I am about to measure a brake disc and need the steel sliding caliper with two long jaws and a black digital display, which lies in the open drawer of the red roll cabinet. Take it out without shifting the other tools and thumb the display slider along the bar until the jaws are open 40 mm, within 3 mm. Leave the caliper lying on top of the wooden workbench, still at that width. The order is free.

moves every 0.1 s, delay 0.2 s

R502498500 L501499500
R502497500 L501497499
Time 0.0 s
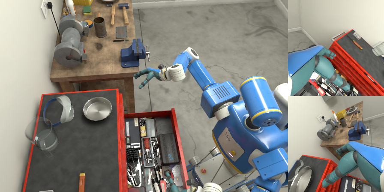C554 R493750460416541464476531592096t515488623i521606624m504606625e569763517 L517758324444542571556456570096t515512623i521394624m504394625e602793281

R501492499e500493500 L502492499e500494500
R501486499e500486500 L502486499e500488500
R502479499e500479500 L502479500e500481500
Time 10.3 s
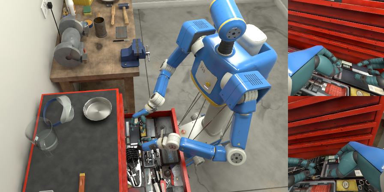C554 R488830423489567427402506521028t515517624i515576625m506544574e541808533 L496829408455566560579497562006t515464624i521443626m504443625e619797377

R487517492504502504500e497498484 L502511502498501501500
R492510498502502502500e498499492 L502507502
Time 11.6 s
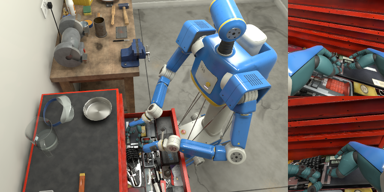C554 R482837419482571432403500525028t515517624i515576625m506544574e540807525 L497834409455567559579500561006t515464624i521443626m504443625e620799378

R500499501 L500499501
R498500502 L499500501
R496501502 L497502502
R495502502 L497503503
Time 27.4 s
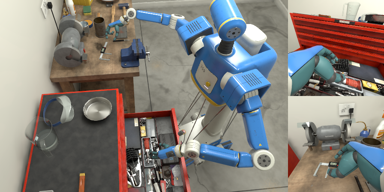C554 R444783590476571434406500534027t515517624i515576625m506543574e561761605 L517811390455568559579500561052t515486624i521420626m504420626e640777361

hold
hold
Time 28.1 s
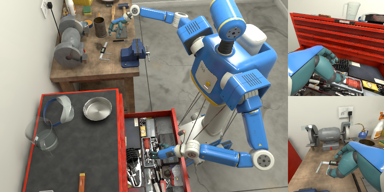C554 R448780591477571434406500533027t515517624i515576625m506543574e563761605 L517811390455568558579500561052t515486624i521420626m504420626e640777361

R501499500
hold
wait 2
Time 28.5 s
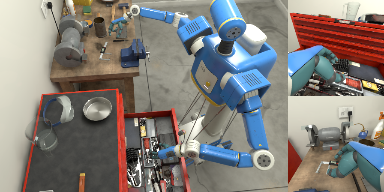C554 R448780591477571434406500533027t515517624i515576625m506543574e563761605 L517811390455568558579500561052t515486624i521420626m504420626e640777361

hold
hold
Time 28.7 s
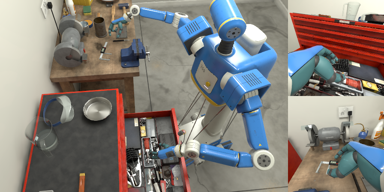C554 R447781591477571434406500533027t515517624i515576625m506543574e563761605 L516812390455568558579500561052t515486624i521420626m504420626e640777361

hold
hold
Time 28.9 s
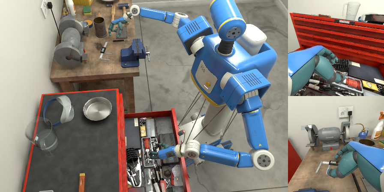C554 R447781591477571434406500533027t515517624i515576625m506543574e563761605 L517811390455568558579500561052t515486624i521420626m504420626e640777361

hold
hold
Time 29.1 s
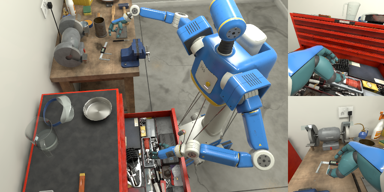C554 R448781591477571434406500533027t515517624i515576625m506543574e563761605 L517811390455568558579500561052t515486624i521420626m504420626e640777361

hold
hold
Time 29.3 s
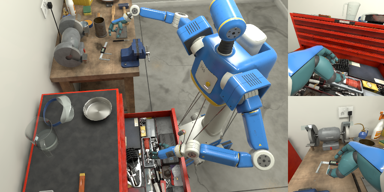C554 R447781591477571434406500533027t515517624i515576625m506543574e563761605 L517811390455568558579500561052t515486624i521420626m504420626e640777361

done
